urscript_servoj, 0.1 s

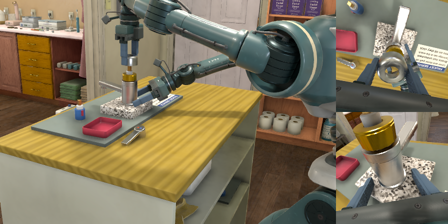R joints 83 -17 -118 38 -16 10 -61, 601 266 57, 40 80 -43, 89 -45 0, 81. L joints 109 30 -105 51 -74 95 -134, 602 287 202, 1 0 -100, 45 -89 0, 56. Torso joints 335. Base. Camera -461 952 442, 74 -59 -32, -61 -79 3
servoj([1.4557, -0.3051, -2.0570, 0.6691, -0.2793, 0.1713, -1.0587]) # right
rq_move(67) # right
servoj([1.8964, 0.5251, -1.8412, 0.8833, -1.2881, 1.6654, -2.3399]) # left
rq_move(125) # left
set_torso([0.335])
set_base([0.000, 0.000, 0.0000])

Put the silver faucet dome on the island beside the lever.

servoj([1.4474, -0.3246, -2.0879, 0.6394, -0.2794, 0.1925, -1.0446]) # right
servoj([1.9651, 0.6399, -1.8781, 1.0652, -1.2614, 1.6650, -2.2817]) # left
rq_move(148) # left
set_torso([0.333])
